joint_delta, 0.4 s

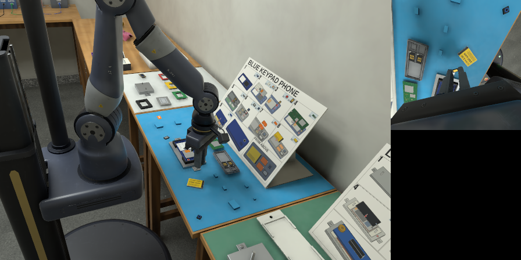R joints 25 18 117 0 46 31, 333 -126 857, 0 0 -100, -82 -57 0, 15. Torso joints 426. Base. Camera -4 -788 1460, 36 76 -55, 92 -39 7

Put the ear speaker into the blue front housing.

R363516533500450968499 B500500500
